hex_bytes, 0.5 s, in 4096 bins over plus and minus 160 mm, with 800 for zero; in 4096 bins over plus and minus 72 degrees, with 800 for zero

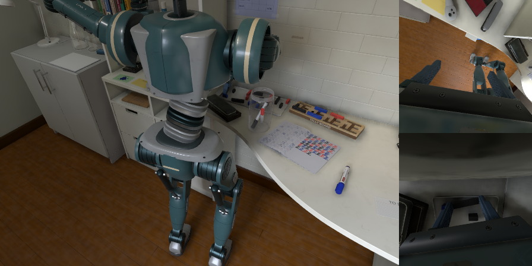R 113 731 1280, -19 98 8, 37 0 93, 61. L -269 402 1189, 0 100 0, 92 0 -38, 110. Base. Camera 756, -3 63 78, 100 5 0

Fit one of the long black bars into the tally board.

8128017AC800800800924800800800800800800000800800800
